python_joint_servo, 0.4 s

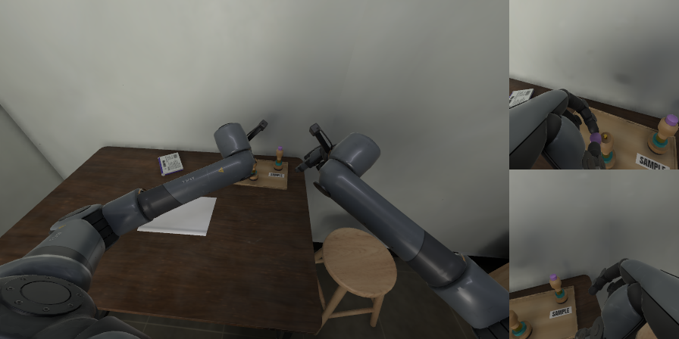R joints 48 28 -48 104 26 -72 100, 636 57 150, 12 61 -78, 95 -30 -9, 33, tips 17 12 124, 27 80 125, 6 44 75, -13 40 66. L joints 30 51 -34 112 21 -85 114, 645 243 109, 38 -33 -86, -55 -83 8, 4, tips 18 -31 107, 25 -58 110, 6 -44 68, -13 -41 61. Torso joints 540. Base. Head 21 41. Camera 129 30 553, 70 26 -66, 35 -94 0
right.servo_j([0.845, 0.497, -0.832, 1.810, 0.455, -1.260, 1.744])
right.gripper.move(0.033)
right.move_thumb(0.017, 0.012, 0.124)
right.move_index(0.027, 0.080, 0.125)
right.move_middle(0.006, 0.044, 0.075)
right.move_ring(-0.013, 0.040, 0.066)
left.servo_j([0.523, 0.888, -0.586, 1.956, 0.371, -1.476, 1.982])
left.gripper.move(0.004)
left.move_thumb(0.018, -0.031, 0.107)
left.move_index(0.025, -0.058, 0.110)
left.move_middle(0.006, -0.044, 0.068)
left.move_ring(-0.013, -0.041, 0.061)
torso.move(0.540)
base.move(0.000, 0.000, 0.000)
head.move(0.360, 0.722)

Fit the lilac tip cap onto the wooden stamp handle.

right.gripper.move(0.034)
left.servo_j([0.542, 0.876, -0.593, 1.930, 0.373, -1.471, 1.975])
left.gripper.move(0.001)
left.move_thumb(0.018, -0.034, 0.106)
left.move_index(0.025, -0.055, 0.108)
left.move_middle(0.006, -0.044, 0.067)
head.move(0.362, 0.720)
